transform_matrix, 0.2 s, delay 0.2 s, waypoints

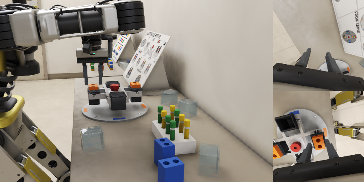R 260 36 119, 0 0 -100, -100 0 0, 41. L 329 334 171, 0 0 -100, 82 -57 0, 46. Base. Camera 225 -960 367, 19 94 -28, 98 -20 0
right matrix: 0.003 -1.000 -0.002 0.260 -1.000 -0.003 0.002 0.036 -0.002 0.002 -1.000 0.119; gripper: 0.041
left matrix: 0.574 0.819 -0.002 0.329 0.819 -0.574 -0.003 0.334 -0.004 0.000 -1.000 0.171; gripper: 0.046
base: 0.000 0.000 0.000

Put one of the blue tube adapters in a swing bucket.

right matrix: 0.002 -1.000 -0.004 0.286 -1.000 -0.002 0.002 -0.040 -0.002 0.004 -1.000 0.129; gripper: 0.045
left matrix: 0.579 0.815 0.003 0.329 0.815 -0.579 0.001 0.334 0.003 0.002 -1.000 0.170
